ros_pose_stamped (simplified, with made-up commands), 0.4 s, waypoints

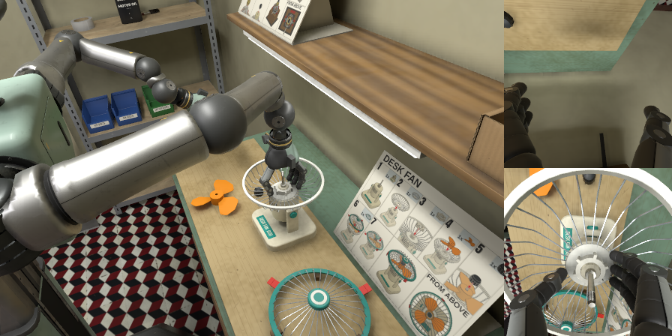R 619 2 191, -1 1 -100, 99 15 0, 65, tips 0 -41 144, 23 41 147, 0 42 147, -23 41 147. L 572 376 255, 76 11 -64, -3 99 13, 126, tips 0 92 134, 23 -91 135, 0 -90 136, -23 -90 136. Base. Camera 310 -695 850, 24 75 -61, 92 -37 -10
right_pose: {position: {x: 0.6188, y: 0.0018, z: 0.1906}, orientation: {x: -0.651, y: -0.759, z: -0.002, w: 0.006}}
right_gripper: {position: 0.0654}
right_thumb: {thumb_x: 0.0000, thumb_y: -0.0412, thumb_z: 0.1444}
right_index: {index_x: 0.0230, index_y: 0.0407, index_z: 0.1467}
right_middle: {middle_x: 0.0000, middle_y: 0.0418, middle_z: 0.1465}
right_ring: {ring_x: -0.0230, ring_y: 0.0408, ring_z: 0.1468}
left_pose: {position: {x: 0.5720, y: 0.3764, z: 0.2552}, orientation: {x: 0.014, y: 0.905, z: 0.065, w: 0.420}}
left_gripper: {position: 0.1261}
left_thumb: {thumb_x: 0.0000, thumb_y: 0.0918, thumb_z: 0.1344}
left_index: {index_x: 0.0230, index_y: -0.0908, index_z: 0.1355}
left_middle: {middle_x: 0.0000, middle_y: -0.0899, middle_z: 0.1358}
left_ring: {ring_x: -0.0230, ring_y: -0.0900, ring_z: 0.1358}
base: {forward: 0.0000, left: 0.0000, turn_left: 0.000}

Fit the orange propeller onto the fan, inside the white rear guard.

right_pose: {position: {x: 0.6206, y: -0.0006, z: 0.1900}, orientation: {x: -0.280, y: -0.960, z: -0.006, w: 0.005}}
right_gripper: {position: 0.0643}
right_thumb: {thumb_x: 0.0000, thumb_y: -0.0414, thumb_z: 0.1443}
right_index: {index_x: 0.0230, index_y: 0.0406, index_z: 0.1463}
right_middle: {middle_x: 0.0000, middle_y: 0.0402, middle_z: 0.1465}
right_ring: {ring_x: -0.0230, ring_y: 0.0402, ring_z: 0.1468}
left_pose: {position: {x: 0.5721, y: 0.3763, z: 0.2554}, orientation: {x: 0.014, y: 0.905, z: 0.065, w: 0.420}}
left_thumb: {thumb_x: 0.0000, thumb_y: 0.0922, thumb_z: 0.1342}
left_index: {index_x: 0.0230, index_y: -0.0906, index_z: 0.1353}
left_middle: {middle_x: 0.0000, middle_y: -0.0902, middle_z: 0.1356}
left_ring: {ring_x: -0.0230, ring_y: -0.0909, ring_z: 0.1351}
